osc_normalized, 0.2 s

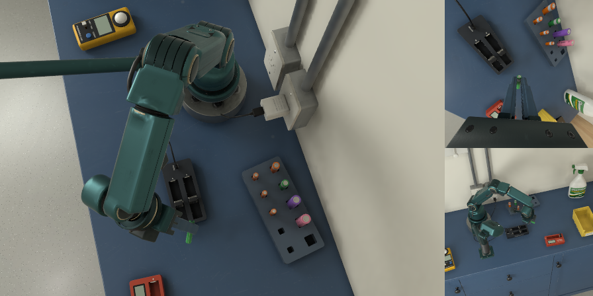R 285 -126 949, 20 37 -91, 60 69 41, 9. Camera 373 -89 1701, -27 8 -96, 28 96 0

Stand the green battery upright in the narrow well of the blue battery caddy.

[0.069, 0.134, -0.001, 0.148, 0.102, -0.150, 1.00]
